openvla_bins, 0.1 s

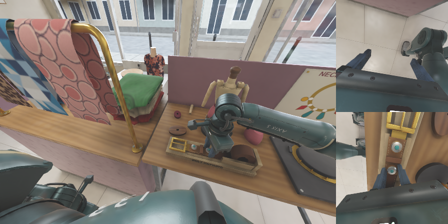R 160 147 435, 0 76 65, -14 -64 75, 31. L -310 416 456, 0 76 64, 97 17 -20, 110. Base. Camera 1220, 0 -76 -65

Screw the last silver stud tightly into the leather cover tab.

128 125 126 128 113 115 71 128 128 128 128 128 128 255 128 128 128
